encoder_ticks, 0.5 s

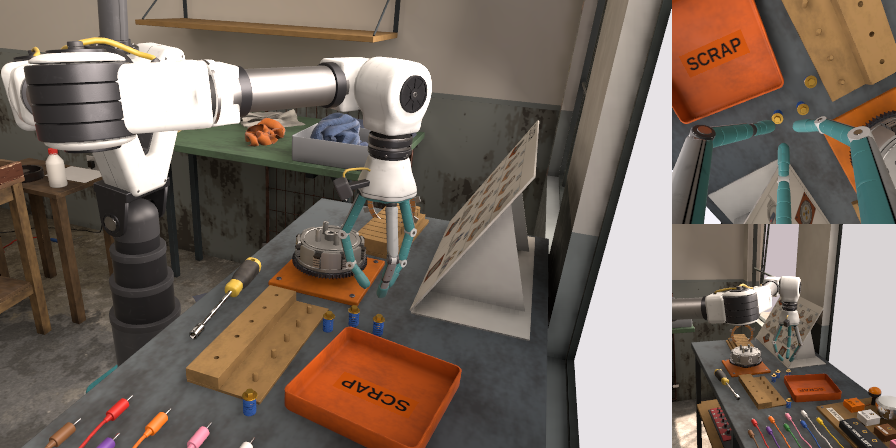R joints 105 36 -95 99 98 -90 -61, 629 -136 83, 1 0 -100, -56 83 -1, 26, tips 0 -19 199, 17 10 199, -17 10 199. Torso joints 290. Base. Camera 848 -803 482, -37 84 -40, 91 42 4
3242,2456,969,3171,3157,1026,1350,26,0,-19,199,17,10,199,-17,10,199,290,0,0,2048

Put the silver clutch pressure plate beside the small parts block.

3263,2446,1003,3253,3189,999,1251,58,0,-37,199,32,19,199,-32,18,199,290,0,0,2048
